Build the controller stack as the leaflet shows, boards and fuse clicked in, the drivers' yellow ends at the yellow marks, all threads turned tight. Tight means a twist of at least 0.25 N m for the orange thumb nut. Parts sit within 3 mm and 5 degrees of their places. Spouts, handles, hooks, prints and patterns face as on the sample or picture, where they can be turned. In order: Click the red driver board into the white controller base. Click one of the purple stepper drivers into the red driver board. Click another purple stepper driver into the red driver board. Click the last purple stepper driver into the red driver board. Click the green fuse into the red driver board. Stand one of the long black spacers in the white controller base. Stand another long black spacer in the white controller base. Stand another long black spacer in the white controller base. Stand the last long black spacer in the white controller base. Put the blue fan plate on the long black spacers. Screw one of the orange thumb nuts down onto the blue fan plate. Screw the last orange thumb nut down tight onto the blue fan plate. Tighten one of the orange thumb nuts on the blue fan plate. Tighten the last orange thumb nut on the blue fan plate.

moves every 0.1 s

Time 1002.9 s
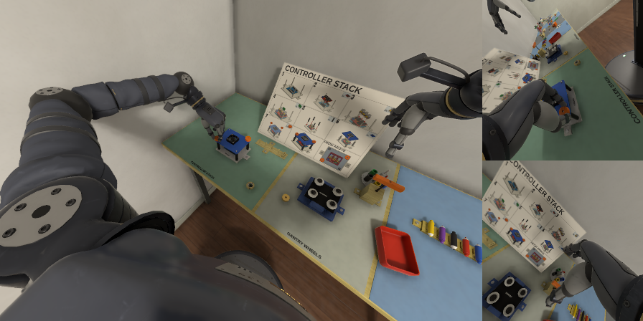C553 R591567319500600500545500589096t515488623i521606624m504606625r487607622l472604602e630554244 L477616364508600495413509548007t515469624i516440625m506454562r490457555l478458551e403555325 E527553

L502499502501502500500
L501499502500511500500
L503499504501519499500t503463481i506535479
L505498506501515499500t508464482i505530482
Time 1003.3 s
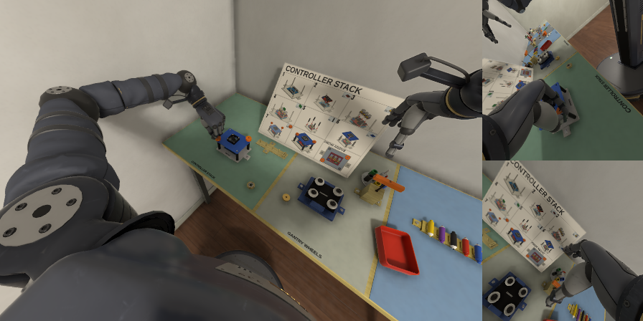C553 R591567319500600500545500589096t515488623i521606624m504606625r487607622l472604602e631554244 L476616364507600494423509563000t510464622i520461616m506454562r490457556l478458551e406555327 E527553

L509498503500507500500t509465482i503515490
R504501499
L510497500t505503503i497481509m500501503r500501502l500501502
Li497485508m500502512r500503511l501503509
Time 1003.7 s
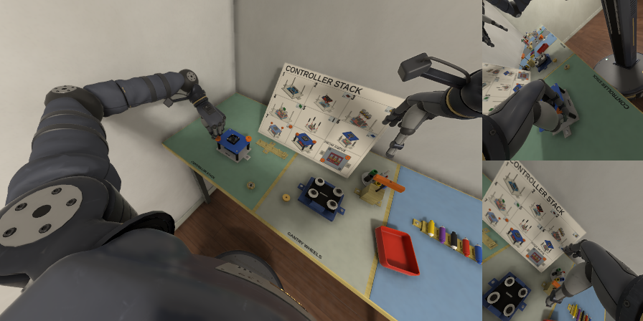C553 R591567319500600500545500589096t515488623i521606624m504606625r487607622l472604602e631554244 L476616364506600493425509565000t510466623i519461618m506455564r490458557l478458552e408555328 E527553

Li497487508
L502500501500500500500i497488507
Lt505495499i498488506
Lt506476493i500501499m500500499r500499498l500500499
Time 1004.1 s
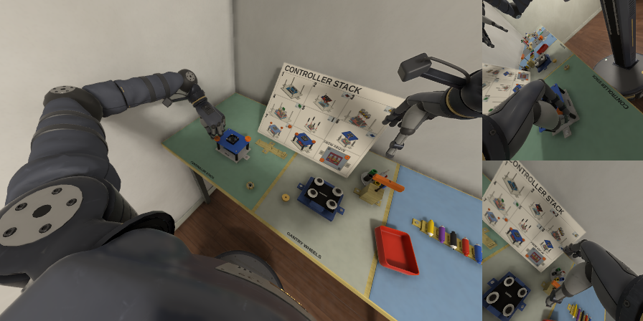C553 R591567319500600500545500589096t515488623i521606624m504606625r487607622l472604602e630554244 L474616364506600493425509565000t511468625i519461620m506457574r490460566l479461560e407555328 E527553

Lt507463484i503514490m500500497r500500497l500500497
R500500501 L503501501t509455477i505521483
L501500500500500500500t510458477m500500497r500500497l501500497
Li505522483m500500497r500500497
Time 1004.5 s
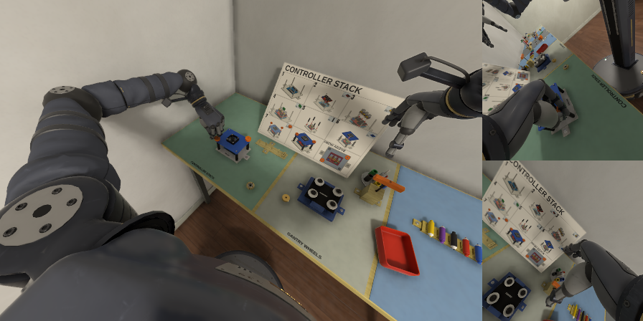C553 R591567319500600500545500589096t515488623i521606624m504606625r487607622l472604602e630554243 L473616364506600493425509565000t509458622i520467616m506456571r490460562l479461556e407555327 E527553

Lt511462479m500500497l501499498
Lt510468481i503511492m500500497r500500497l500500498
L508497497m500500497l500500498
Lt509469482i502510492m500500497l500500498
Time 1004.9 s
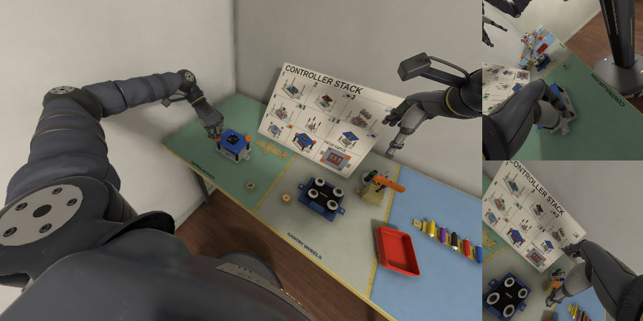C553 R591567319500600500545500589096t515488623i521606624m504606625r487607622l472604602e631554243 L473616364506600493425509565000t510455621i521470615m506456567r490460559l479460554e407555327 E527553

Lt507477488i501503497m500500499l500499500
Lt504499499i498482507m500500504r500500503l500500503
R503501498 Lt503519503i496463510m500501507r500500504l500501503
Lt503524504i497465510m500500506r500501504l500501502
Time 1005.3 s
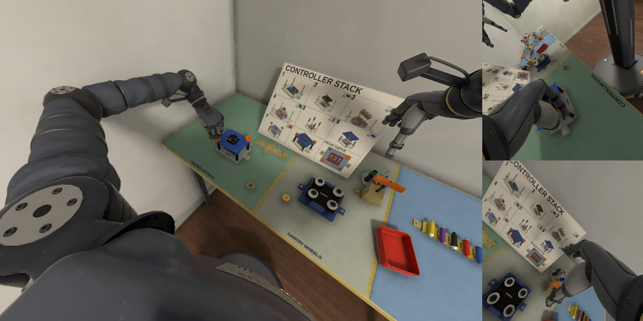C553 R591567319500600500545500589096t515488623i521606624m504606625r487607622l472604602e631554243 L474616364506600493425510565000t510463622i519455619m506457571r490460562l479461556e407556327 E527553

Lt505526503i498468509m500500505r500500502l500500502
R501500500 Lt502513501i498473506r500500502l500500502
Lt501503500i498479503r500500502
L499500501t500498500i498493501r500500502l500500502
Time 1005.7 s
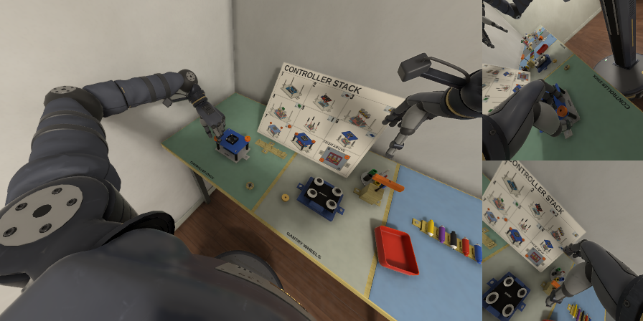C553 R591567319500600500545500589096t515488623i521606624m504606625r487607622l472604602e630554243 L475616364506600493425509566025t514481624i517424625m506457574r490460565l478461558e407555328 E527553

R499499500 Li499501500
Lt500499500r500499501
Lt501499500l501500501
hold
